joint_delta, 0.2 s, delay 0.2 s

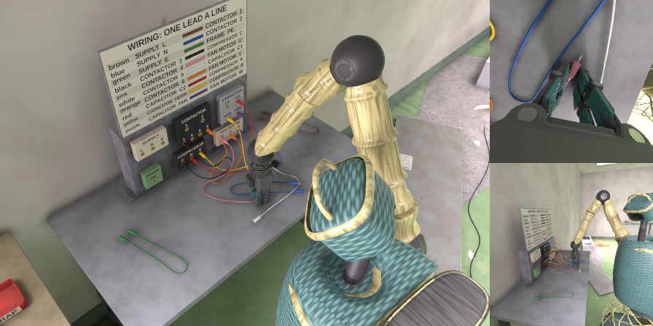R joints 156 0 11 131 -12 -27 123, 546 -148 21, 0 -2 -100, -98 22 0, 20. Torso joints 458. Base. Camera -189 483 1193, 55 -42 -72, -61 -79 0

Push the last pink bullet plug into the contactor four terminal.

R498481499490534492536501
